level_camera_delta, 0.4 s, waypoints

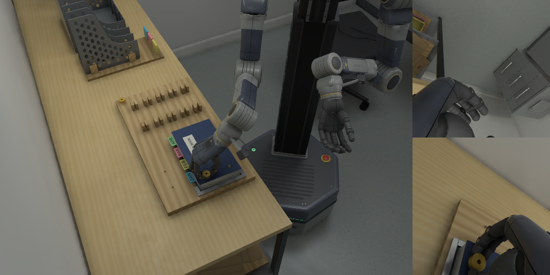R -33 1003 730, 0 100 0, -97 0 -24, 17, tips 16 31 123, 24 63 125, 6 63 125, -10 41 57, -21 40 52. L 371 863 722, 16 -2 -99, 6 -100 3, 30, tips 15 -24 124, 21 -69 126, 4 -69 125, -13 -70 122, -28 -72 109. Base. Camera 1843, -3 75 66, 100 3 0

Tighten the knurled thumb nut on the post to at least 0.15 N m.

R500499501501559501507t500497500i500505500m500505500r501499500l500499501 L500500500500500500501t500500500i500500500m500500500r500500500l500500500 B500500500
